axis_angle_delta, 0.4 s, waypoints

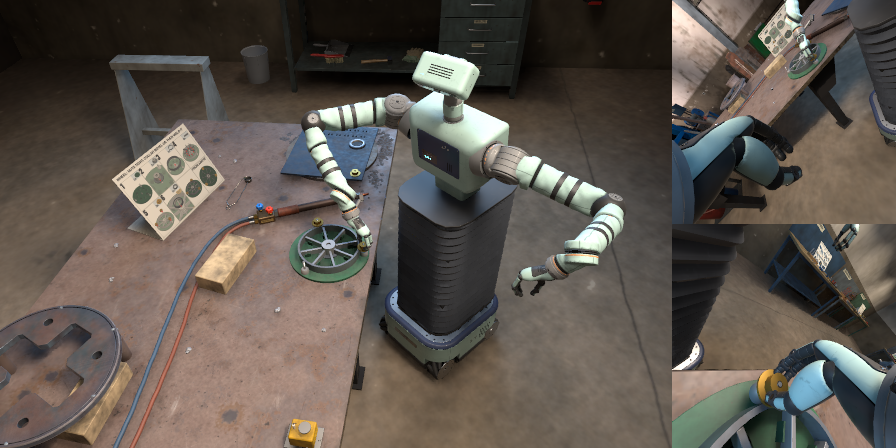R 388 -71 60, 0 -1 -100, 7 100 -1, 20, tips 13 23 104, 20 55 105, 5 55 105. L 298 520 242, 0 0 -100, -64 77 0, 19, tips 13 -24 104, 18 -56 106, 3 -55 105. Base. Camera 1232 956 1361, -43 -61 -67, -78 63 -7

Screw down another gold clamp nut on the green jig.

right position: 0.0 0.0 -0.1; rotation: 0.01 0.00 -1.00 38.0; gripper: 0.5; thumb: 0.3 3.1 -1.3; index: -0.2 -1.3 -0.4; middle: 0.0 -1.3 -0.5
left position: 0.1 -0.1 0.0; gripper: 1.9; thumb: 0.0 0.1 0.0; index: 0.0 0.0 0.0; middle: 0.0 0.0 0.0
base: 0.0 0.0 0.0
